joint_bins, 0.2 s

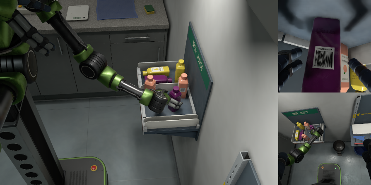R joints 89 91 139 -26 73 -24, 218 -250 1704, 63 20 -75, 11 -98 -17, 126, tips 0 -75 146, 12 74 147, -12 74 147. L joints -29 29 48 -56 -98 -8, 667 101 998, 66 38 -65, -51 86 -1, 80, tips 0 51 145, 12 -47 147, -12 -47 147. Torso joints 823. Base. Camera 400 -858 2090, 6 68 -73, 100 -9 0

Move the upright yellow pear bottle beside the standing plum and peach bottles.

128 128 128 128 128 128 255 128 128 128 128 128 128 128 128 128 128 128 127 128 128 128 181 128 123 128 128 130 128 128 130 128 128 128 128 128
